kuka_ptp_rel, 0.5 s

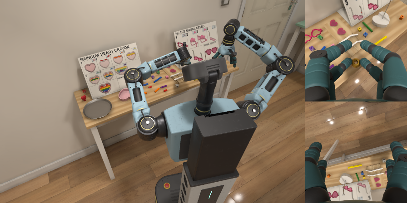R joints 135 56 -97 99 121 -115 -41, 395 -264 296, 0 0 -100, 0 100 0, 112, tips 19 -66 131, 19 66 131, -19 66 131, -19 -66 131. L joints 106 10 -86 85 -116 70 -31, 587 -96 240, 71 -29 -64, -38 -92 0, 13, tips 19 15 131, 19 -15 131, -19 -15 131, -19 15 131. Torso joints 543. Base. Camera -477 295 923, 72 -12 -68, -19 -98 -4

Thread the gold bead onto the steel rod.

L: PTP_REL {A1 -0.01, A2 0.24, A3 0.03, A4 0.07, A5 0.07, A6 -0.05, A7 -0.18}
L: GRIP(13.3)
L: SET_middle({middle_x 0.0, middle_y 0.9, middle_z -1.4})
L: SET_ring({ring_x 0.0, ring_y -0.3, ring_z -0.9})
